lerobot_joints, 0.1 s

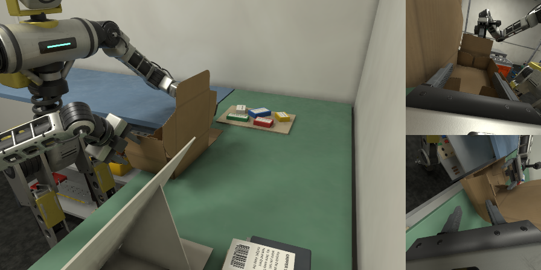R joints 40 37 -47 110 85 -74 59, 387 -33 109, -7 70 -71, 14 71 69, 55. L joints 5 48 -17 82 140 -79 77, 387 222 79, 11 -99 -3, -99 -11 -1, 90. Torso joints 457. Base. Camera 943 -540 511, -48 76 -44, 85 53 0
{"right_j1.pos": 40.1, "right_j2.pos": 36.6, "right_j3.pos": -47.2, "right_j4.pos": 109.6, "right_j5.pos": 85.5, "right_j6.pos": -74.2, "right_j7.pos": 59.4, "right_grip.pos": 50, "left_j1.pos": 5.0, "left_j2.pos": 47.8, "left_j3.pos": -16.6, "left_j4.pos": 82.1, "left_j5.pos": 139.7, "left_j6.pos": -78.6, "left_j7.pos": 77.1, "left_grip.pos": 82, "t1.pos": 457.5, "forward.pos": 0.0, "left.pos": 0.0, "turn_left.pos": 0.0}

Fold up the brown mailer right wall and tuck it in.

{"right_j1.pos": 43.6, "right_j2.pos": 30.5, "right_j3.pos": -49.9, "right_j4.pos": 106.0, "right_j5.pos": 82.5, "right_j6.pos": -74.3, "right_j7.pos": 52.3, "right_grip.pos": 50, "left_j1.pos": 5.0, "left_j2.pos": 47.5, "left_j3.pos": -17.0, "left_j4.pos": 81.1, "left_j5.pos": 139.1, "left_j6.pos": -79.1, "left_j7.pos": 76.5, "left_grip.pos": 83, "t1.pos": 456.8, "forward.pos": 0.0, "left.pos": 0.0, "turn_left.pos": 0.0}
